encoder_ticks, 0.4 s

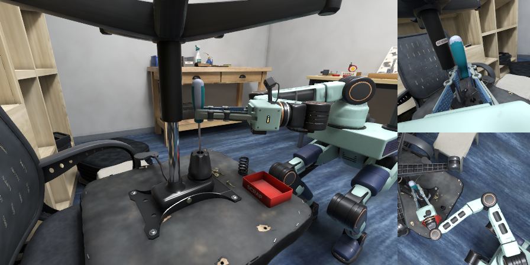R joints 41 99 91 113 -10 -103 84, 702 -30 772, 86 -52 1, -52 -86 1, 21. Torso joints 25. Base. Camera 942 390 886, -45 -83 -33, -88 47 0
2513,3176,3089,3335,1940,877,3008,21,25,0,0,2048

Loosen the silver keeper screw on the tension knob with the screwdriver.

2634,3174,3073,3422,1959,1056,3012,0,25,0,0,2048
